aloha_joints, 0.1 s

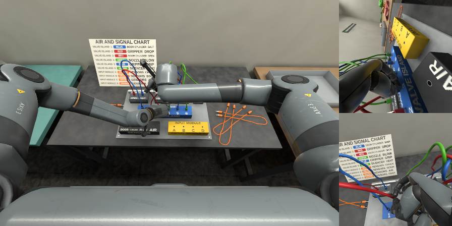R joints 66 36 -81 103 39 -59 135, 572 106 223, -2 65 -76, 86 -37 -34, 0, tips 17 36 108, 24 52 110, 6 45 63, -14 43 56. L joints 74 45 -124 94 -40 -34 86, 548 50 75, 68 12 -73, -22 98 -4, 0, tips 16 -40 123, 24 -50 122, 6 -55 123, -16 -82 121. Torso joints 773. Base. Head 0 57. Camera 118 -2 714, 54 0 -84, 0 -100 0
[1.286, 0.793, -2.165, 1.646, -0.704, -0.591, 1.503, 0.00, 0.016, -0.040, 0.123, 0.024, -0.050, 0.122, 0.006, -0.055, 0.123, -0.016, -0.082, 0.121, 1.158, 0.627, -1.422, 1.803, 0.673, -1.025, 2.357, 0.00, 0.017, 0.036, 0.108, 0.024, 0.052, 0.110, 0.006, 0.045, 0.063, -0.014, 0.043, 0.056, 0.773, 0.000, 0.000, 0.000, -0.001, 0.999]

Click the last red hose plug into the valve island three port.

[1.247, 0.809, -2.130, 1.606, -0.802, -0.556, 1.565, 0.00, 0.019, -0.057, 0.117, 0.024, -0.046, 0.120, 0.006, -0.044, 0.118, -0.016, -0.082, 0.121, 1.160, 0.625, -1.421, 1.796, 0.679, -1.023, 2.352, 0.00, 0.019, 0.043, 0.104, 0.023, 0.045, 0.106, 0.006, 0.045, 0.063, -0.013, 0.042, 0.057, 0.773, 0.000, 0.000, 0.000, 0.000, 0.999]
